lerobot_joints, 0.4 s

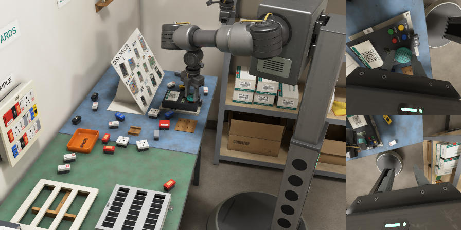R joints 118 39 -115 135 -70 10 -12, 400 -255 325, 0 0 -100, 27 -96 0, 52. L joints 78 -5 -114 82 -66 -9 72, 444 -15 75, 0 0 -100, -96 28 0, 43. Torso joints 882. Base. Camera -215 1427 1045, 38 -73 -56, -88 -47 2
{"right_j1.pos": 117.6, "right_j2.pos": 38.8, "right_j3.pos": -114.7, "right_j4.pos": 134.8, "right_j5.pos": -70.4, "right_j6.pos": 10.3, "right_j7.pos": -12.4, "right_grip.pos": 47, "left_j1.pos": 77.9, "left_j2.pos": -5.2, "left_j3.pos": -113.5, "left_j4.pos": 82.3, "left_j5.pos": -66.4, "left_j6.pos": -9.1, "left_j7.pos": 71.7, "left_grip.pos": 39, "t1.pos": 882.4, "forward.pos": 0.0, "left.pos": 0.0, "turn_left.pos": 0.0}

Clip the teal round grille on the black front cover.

{"right_j1.pos": 117.6, "right_j2.pos": 38.9, "right_j3.pos": -114.8, "right_j4.pos": 134.7, "right_j5.pos": -70.4, "right_j6.pos": 10.3, "right_j7.pos": -12.6, "right_grip.pos": 47, "left_j1.pos": 75.6, "left_j2.pos": -5.8, "left_j3.pos": -114.9, "left_j4.pos": 79.4, "left_j5.pos": -64.7, "left_j6.pos": -9.9, "left_j7.pos": 69.7, "left_grip.pos": 30, "t1.pos": 882.4, "forward.pos": 0.2, "left.pos": 0.0, "turn_left.pos": 0.0}
